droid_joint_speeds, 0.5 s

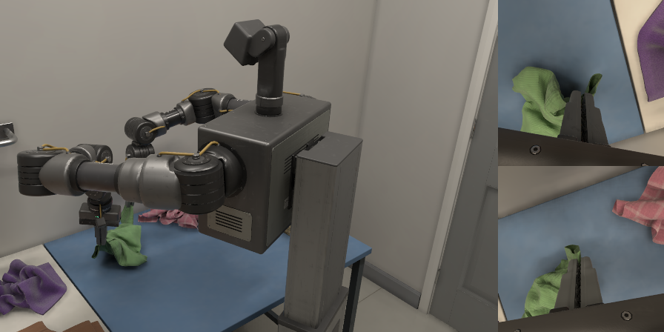R joints 83 12 -100 80 -72 -22 1, 613 -105 932, 31 -2 -95, -40 -91 -11, 3. L joints 85 17 -103 95 -71 -13 110, 533 109 927, 14 -6 -99, 83 55 8, 3. Torso joints 825. Base. Camera -439 985 1755, 44 -80 -41, -87 -49 4

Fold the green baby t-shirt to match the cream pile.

[0.26, 0.32, 0.01, 0.72, -0.23, 0.18, 1.04, 0.98, 0.33, 0.08, -0.08, 0.41, -0.01, 0.15, -0.28, 0.99, -0.002, 0.000, 0.000, 0.000]
